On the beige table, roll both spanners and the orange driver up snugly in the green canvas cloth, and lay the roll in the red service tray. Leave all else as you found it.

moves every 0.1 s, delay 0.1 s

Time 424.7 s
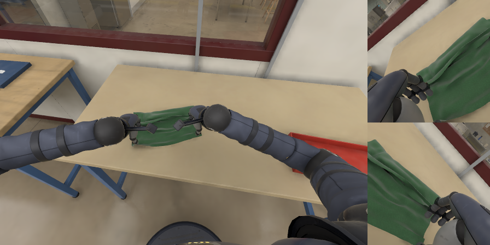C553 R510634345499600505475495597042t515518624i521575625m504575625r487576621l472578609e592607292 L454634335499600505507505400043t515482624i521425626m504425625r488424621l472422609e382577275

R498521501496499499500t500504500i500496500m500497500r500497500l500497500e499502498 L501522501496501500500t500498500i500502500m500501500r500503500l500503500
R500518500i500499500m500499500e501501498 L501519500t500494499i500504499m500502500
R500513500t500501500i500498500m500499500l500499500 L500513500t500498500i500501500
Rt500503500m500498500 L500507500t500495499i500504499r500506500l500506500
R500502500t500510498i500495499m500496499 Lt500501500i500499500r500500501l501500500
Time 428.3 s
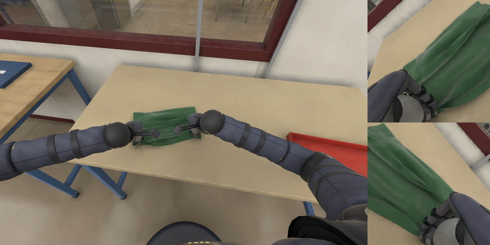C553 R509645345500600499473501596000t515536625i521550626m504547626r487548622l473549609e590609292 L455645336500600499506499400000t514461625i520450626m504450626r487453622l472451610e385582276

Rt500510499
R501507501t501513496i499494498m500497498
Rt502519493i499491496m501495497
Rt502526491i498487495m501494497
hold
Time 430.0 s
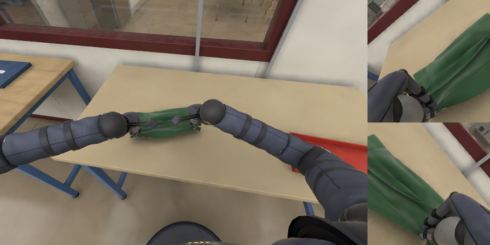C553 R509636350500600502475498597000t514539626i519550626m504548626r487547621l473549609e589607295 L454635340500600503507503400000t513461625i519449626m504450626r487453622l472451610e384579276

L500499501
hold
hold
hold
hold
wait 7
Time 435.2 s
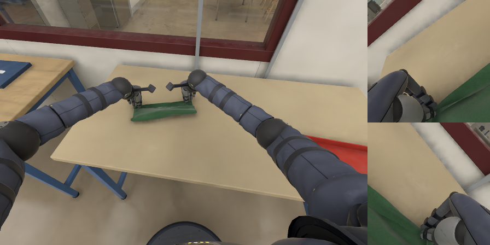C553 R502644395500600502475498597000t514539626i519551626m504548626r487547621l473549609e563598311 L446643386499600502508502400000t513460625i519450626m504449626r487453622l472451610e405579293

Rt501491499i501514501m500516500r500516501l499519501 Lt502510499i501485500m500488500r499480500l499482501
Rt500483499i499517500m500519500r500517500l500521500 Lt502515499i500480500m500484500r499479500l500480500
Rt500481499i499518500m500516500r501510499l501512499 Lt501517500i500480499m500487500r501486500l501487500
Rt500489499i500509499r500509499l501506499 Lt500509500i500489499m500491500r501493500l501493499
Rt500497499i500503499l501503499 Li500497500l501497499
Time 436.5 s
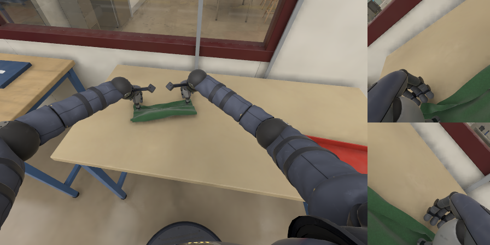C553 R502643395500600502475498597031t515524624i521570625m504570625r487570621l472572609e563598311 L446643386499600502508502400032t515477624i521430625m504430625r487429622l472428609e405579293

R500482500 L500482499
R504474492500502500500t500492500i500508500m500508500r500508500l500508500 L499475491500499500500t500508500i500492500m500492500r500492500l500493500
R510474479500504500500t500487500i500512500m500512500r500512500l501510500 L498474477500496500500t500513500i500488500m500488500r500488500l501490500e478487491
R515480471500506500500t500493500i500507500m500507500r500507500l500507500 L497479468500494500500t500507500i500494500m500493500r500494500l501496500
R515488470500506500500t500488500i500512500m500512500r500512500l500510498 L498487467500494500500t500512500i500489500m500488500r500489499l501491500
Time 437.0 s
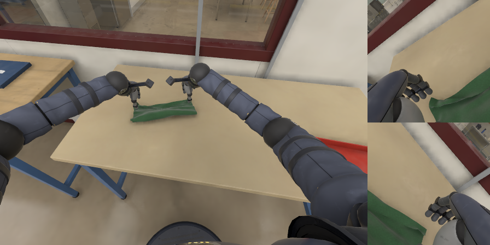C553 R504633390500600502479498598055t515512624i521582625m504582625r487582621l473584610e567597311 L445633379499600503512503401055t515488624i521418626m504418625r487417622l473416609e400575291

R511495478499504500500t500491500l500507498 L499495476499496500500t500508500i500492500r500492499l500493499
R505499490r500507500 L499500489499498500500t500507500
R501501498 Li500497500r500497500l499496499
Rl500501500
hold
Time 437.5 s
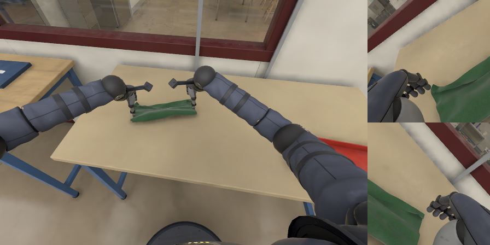C553 R508631382500600502483498599074t515502624i521591625m504591625r487592621l473592608e574599307 L445631371499600502517502401074t515498624i521409626m504409625r487408621l473408608e394574287

Rl500501500 Ll500499500
hold
R500499500 L501499500
hold
R500499499
hold
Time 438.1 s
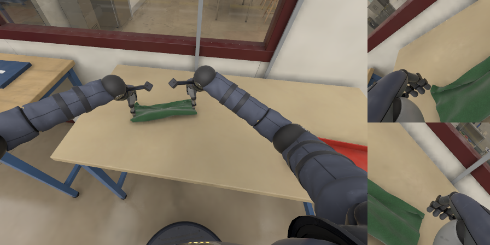C553 R508631382500600501483499599075t515501624i521592625m504591625r487592621l472594608e574599308 L445631371499600502517502401075t515498624i521408626m504409625r487408621l472408608e394574287

hold
R500506498t500498500i500502500m500502500r500502500l500502499e502500500 L500506499t500504500i500496500m500496500r500497500l500496498
R500513496 L501513499499500500500m500495500r500496500l500495498
R500518494499500499500m500502500 L502519498498500499500
R499520495 L502521499
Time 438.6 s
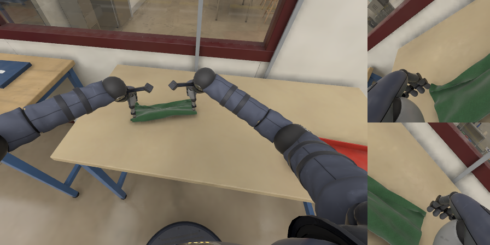C553 R508633381500600501483499599078t515500624i521593625m504593625r487594621l473594608e575600307 L445633371499600501517502401081t515501624i521405626m504406626r487405621l473406608e394575287

R499519497499501500500 L501520499
R500518498 L500517499e503506500
R500514499 L500514499e502503500
R500510500 L500509500
R500505500 L500505500
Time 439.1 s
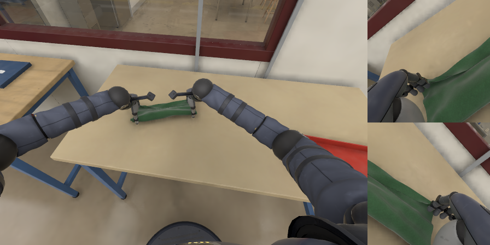C553 R508643380501600500484500599079t515500624i521593625m504594625r487594621l473593608e574603305 L446643371500600500517500401083t515502624i521405626m504404625r487404621l472403606e396579287

hold
hold
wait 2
R500500500
R498502500 L502501500
R497504499 L503502500
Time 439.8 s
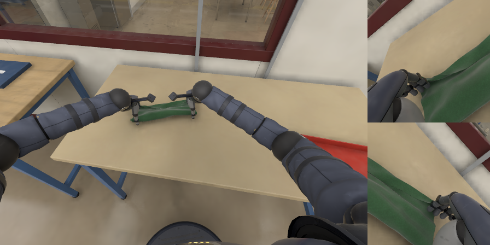C553 R508644380500600500484500599079t515500624i521593625m504594625r487594621l473593608e574603304 L446644371500600500517500401083t515502624i521405626m504404625r487404621l472403606e396579287

R498505499 L502503500
R499505499
R499506499 L500503500
L500504501
Rm501500501 L500505501
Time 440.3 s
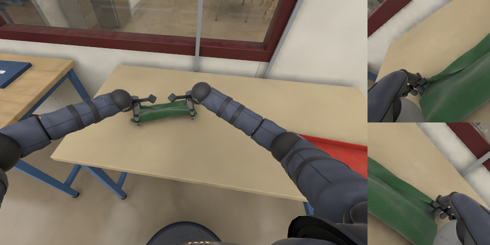C553 R507645380500600501484499599079t515500624i521593625m503594625r487594621l473593608e573604304 L446645371500600501517501401083t515502624i521405626m504404625r487404621l472403606e397580288

Rt500507501i500495500m501494501r500495500l499494502 L500506500t500494500i500504500m500505500r500505500l500504502
L500505500m500505500
Ri500495500r500495500l500494501 Lt500493501i500504500m500506501r500505500l500504502
Rt501505500i500495500m500495500r500495500l500499499 Lt501493501i500504500m500506501r500505500l500504502
Ri500495500m500495500r500495500l499501499 Lt501493501i500504500m500506501r500505500l500505501
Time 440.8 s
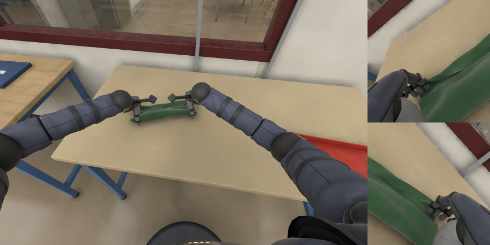C553 R507645380500600501484499599072t514503625i521589625m504591625r487589621l473584611e573604305 L447645372500600501517501401077t514499624i521408626m504407625r487409621l472407608e397581288

Ri500495500m500495500r500495500l499503498 Lt500495500i500504500r500505500l500505501
Rt501505500i500495500m500495500r500495500l499503498 Li500504500m500505500r500505500l500506500
Rt500506500i500495500m500495500r500495500l499504498 Lt500496500i500504500m500505500r500505500l500506500
Ri500495500m500495500r500495500l499508498 Lt500495500i500504500m500505500r500505500l500505500
Rt500506500i500495500m500495500r500495500 Li500504500m500505500r500505500l500506500
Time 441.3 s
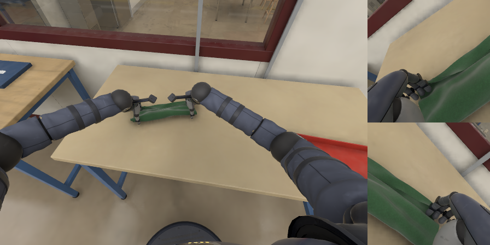C553 R507645380500600501484499599062t515506624i521583625m504584625r487581621l474582611e573604305 L447645372500600501516501401067t515495624i521414626m504413625r487416621l472416609e397580288

Rt500506500i500495500m500496500r500495500 Li500505500m500505500r500505500l500506500
Rt500506500i500495500m500496500r500495500 Lt500495500m500505500r500505500l500505500
R501506501t500506500i500495500m500496500r500495500 Lt500494500i500505500m500505500r500505500l500505500
Rt500506500i500495500m500496500r500495500 Li500505500m500504500r500505500l500505500
Rm500496500r500495500 Lt501494500i500505500m500504500r500505500l500505500
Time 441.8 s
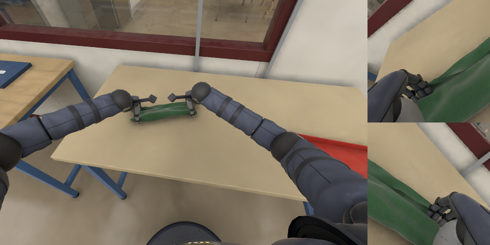C553 R507645380500600501484499599052t515510624i521578625m504578625r487574622l472590609e573604305 L447645372500600501516501401058t514493624i521419625m504420625r487424621l472424609e397580288

Rt500506500i500495500m500496501r500495500 Lt501494500i500505500m500504500r500505500l500505500
Rm500496501r500495500 L499506500t501494500i500505500m500504500r500505500l500505500
Rt501505500i500496500m500496500r500495500 Lt500494500i500505500m500504500r500505500l500505500
Rt501505500i500496500m500495500r500495500 Lt500494500i500505500m500504500r500505500l500505500
R500506500t500505500i500496500m500495500r500495500 Lt500493500i500505500m500504501r500505500l500505500
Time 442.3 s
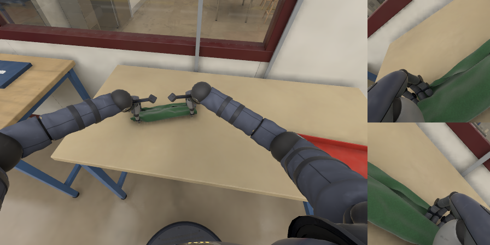C553 R507645380500600501484499599042t515514624i521572625m504572625r487566622l472590609e573604305 L447645372500600501517501401048t515488624i521424626m504426625r487432621l472432609e397580288

Rt500506500i500496500m500496500r500495500 Li500506500m500504501r500505500l500505500
Ri500496500m500496500r500495500 Lt500493500m500504500r500505500l500505500
Rt501506500i500496500m500496500r500495500 Lt500494500i500506500m500505500r500505500l500505500
Rt501506500i500496500m500496500r500495500 L499505500t500493500i500506500m500505500r500505500l501505500
Rt501506500i500496500m500496500r500495500 Lt500493500i500506500m500505500r500505500l501505500
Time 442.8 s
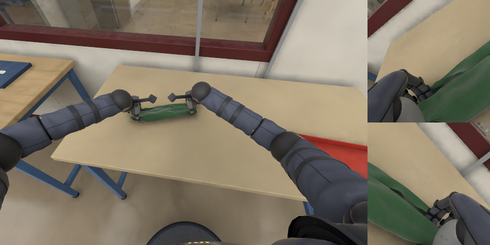C553 R507645380500600500484500599034t514517625i521567625m504565625r488559622l472590609e573604305 L447645372500600501517501401037t515484624i521431626m504432625r487439622l472440609e397580288

Rt501507500i500496500m500496500r500495500 Lt500493500i500506500m500505500r500505500l500505500
Ri500496500m500496500r500495500 L499506501t500492500i500506500m500505500r500505500l500505500
Rt501508499i500496500m500496500r500495500 Lt500492500i500506500m500505500r500505500l500505500
Rt500508499i500496500m500496500r500495500 Lt500491500i500506500m500505500r500505500l500505500
Rt500508499i500496500m500496500r500496500 L498505502t501489499i500506500m500505500r500505500
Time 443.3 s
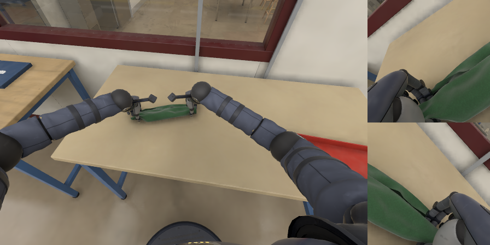C553 R507645380500600500484500599025t515519625i521561625m504559625r488551622l472590609e573604305 L447645372500600501516500401023t514478625i521440626m504440625r487447622l472448609e397580288

Rt500506500i500496500m500496500 Lt501488499i500506500m500505500r500505500
Rt500505500i500496500m500496500 Lt501489499i500507499m500505500
Rt500505500i500496500m500496500 Lt500492499i500507499m500505500
Rt501506500i500496500m500496500 L499505500t500493500i500506499m500505500
Rt501507500i500496500m500495500 Lt500492500m500506500
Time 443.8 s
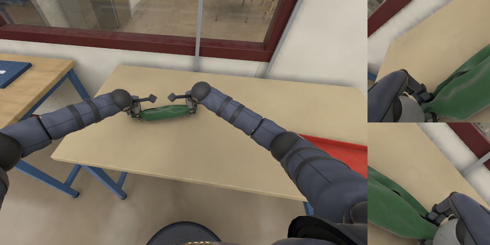C553 R507645380500600500484500599013t514526625i521555625m504553625r488547622l472590609e573604305 L447645372500600501516501401005t515468625i521448626m504447626r487453622l472451609e397580288

Rt501507500i500495500m500495500 Lt500495499i500503499m500501499
Rt500509499i500495499 Lt501486496i499508497m501504498
Rt500510499i500495499 L499507501t502478493i498513495m501506497
Rt500510499 Lt502473491i498515494m501508497
R501506502t501509499 L498506501
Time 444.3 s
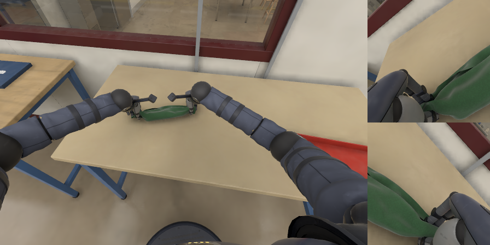C553 R506645380500600500484500599004t514529625i521549625m504547625r488547622l472590609e573604305 L447645372500600501516501401002t515467625i521449626m504450626r487453622l472451609e397580288

Rt501510499 Lt503474490
Rt500511499
Rt500512499
Rt500509498i500499500
Rt501517495i500494498m500496499
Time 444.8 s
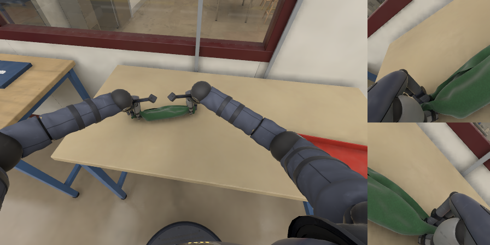C553 R506645380500600500484500599002t515532627i521549625m504548626r488547622l472590609e573604305 L447645372500600501516501401001t514466626i519450625m504450626r487453622l472451609e397580288

Rt502525491i499490496m501494497
Rt503529489i498487494m501493496
R501506501 L498505501
hold
Ri503487495
hold
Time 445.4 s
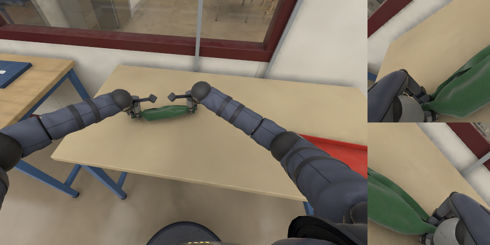C553 R506645380500600500484500599000t514533626i517549625m504548626r488547622l472590609e573604305 L447645372500600501516501401001t514466625i519450625m504450626r487453622l472451609e397580288

hold
hold
Ri495490495
hold
R500505501i495489495
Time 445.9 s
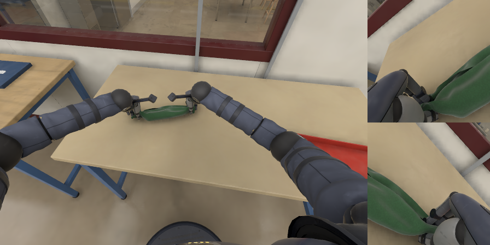C553 R507645380500600500484500599000t515533626i523549625m504549626r488547622l472590609e573604305 L447645372500600501516501401001t514466625i519450625m504450626r487453622l472451609e397580288

R500502501 L498501501
R501498501 L498498501
R501494501 L498494501
R500491500i501486494 L499491500
R500489499 L500489499
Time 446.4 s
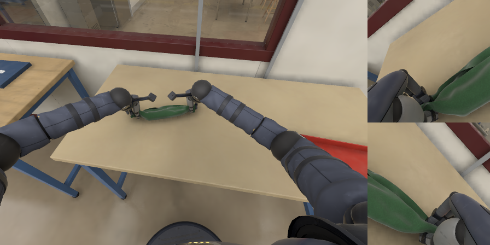C553 R507643379500600500484500599000t514534626i518550625m504548626r488547622l472590609e574603304 L447643371500600500517500401001t514466625i519450625m504450626r487453622l472451609e397580287

R500489500501499500500 L500488499
R500487501 L500487500501500501500
R500485501502500501500 L500485500
R500485500502500501500 L500485499502500500500
R500487500502500500500 L500486498502500500500
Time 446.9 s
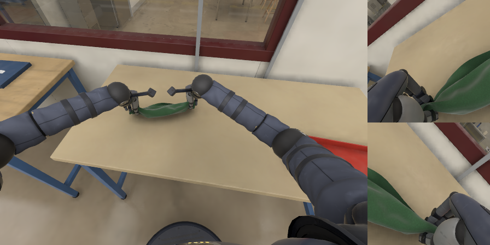C553 R507637380500600502484498599000t515534626i520550625m504549626r488547622l472590609e574602305 L447636371499600501517502401001t514466625i519450625m504450626r487453622l472451609e396577287

R500492500 L500492498
hold
hold
hold
hold
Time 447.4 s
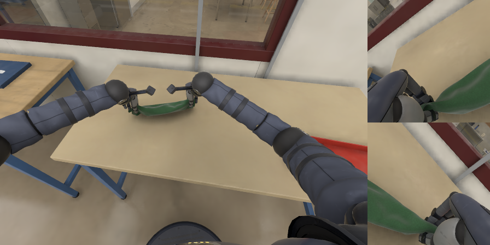C553 R507634380500600503484497599000t515534626i520550625m504549626r488547622l472590609e575601306 L447634370499600503517503401001t514466625i519450625m504450626r487453622l472451609e394576287

hold
R500499500
R500495500 L500495500
R500488500501500501500 L500488500501500500500
R500481499502499501500 L500481499502500501500
R501477499503500500500 L500478498503500501500e495489500
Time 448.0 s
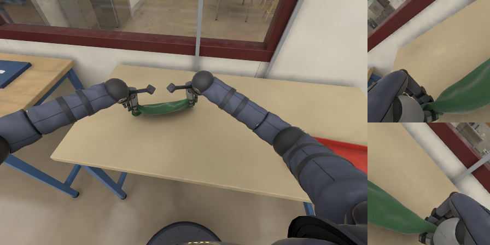C553 R506632380499600504484496599000t515534626i520550625m504549626r488547622l472590609e575601306 L447632370499600503516503401001t514466625i519450625m504450626r487453622l472451609e394575287

R501476500503500500500 L500476498503500500500e494489499
R500475500503500501500 L500476499503500500500e495490499
R500477499502500501500 L500477499e497491500
R500479499502500501500 L500479499502500501500e497490500
R501485500 L500485499
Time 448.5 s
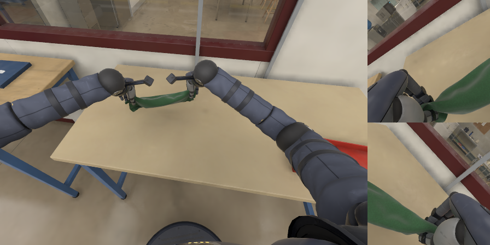C553 R506620380498600509483491598000t515534626i520550625m504549626r488547622l472590609e576597308 L447620370498600508516509402001t514466625i519450625m504450626r487453622l472451609e392570287

R500492500501500500500 L500493500501500500500
L500498500
hold
hold
hold
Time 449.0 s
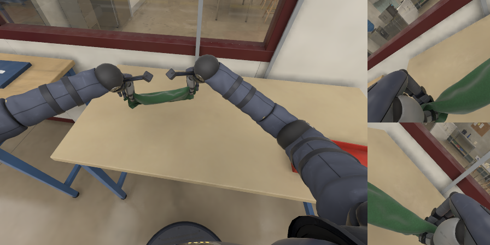C553 R506616380498599510483489598000t515534626i520550625m504549626r488547622l472590609e576596309 L447616370498599510516510402001t514466625i519450625m504450626r487453622l472451609e391568287

hold
hold
hold
hold
hold
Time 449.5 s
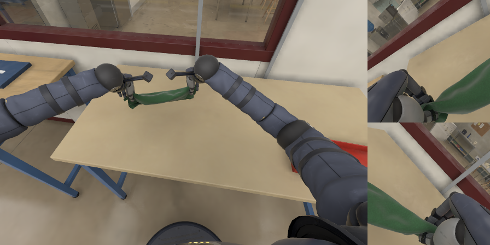C553 R506616380498599510483489598000t515534626i520550625m504549626r488547622l472590609e576596309 L447616370498599510516510402001t514466625i519450625m504450626r487453622l472451609e391568287

hold
hold
hold
hold
hold
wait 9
